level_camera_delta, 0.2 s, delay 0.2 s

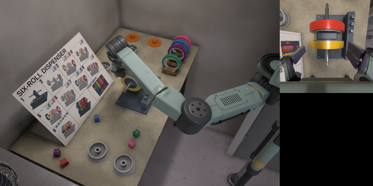R -54 743 750, 13 95 28, 91 -1 -41, 117. Base. Camera 864, -1 74 67, 100 1 0

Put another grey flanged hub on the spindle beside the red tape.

R498445554506496499478 B500500500
